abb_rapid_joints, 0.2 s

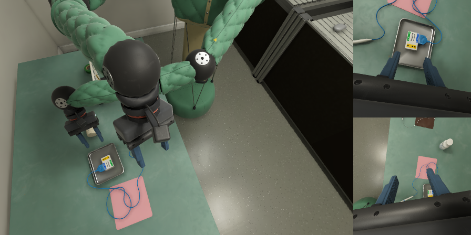R joints 90 15 -73 73 -106 84 -4, 981 81 426, 35 22 -91, 84 -51 20, 60. L joints 75 -10 -84 51 -140 96 107, 948 -227 122, 39 40 -83, 72 -69 1, 49. Torso joints 727. Camera 1072 156 830, -44 -11 -89, -31 95 3
T_ROB_R: MoveAbsJ [90.3,14.8,-73.1,73.0,-105.8,83.8,-4.3], vmax, fine, tool0;
T_ROB_R: g_MoveTo 60.0;
T_ROB_L: MoveAbsJ [74.9,-10.3,-84.4,50.6,-140.0,96.1,106.6], vmax, fine, tool0;
T_ROB_L: g_MoveTo 49.3;
Set_torso [726.9];

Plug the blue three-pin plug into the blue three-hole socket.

Stop;
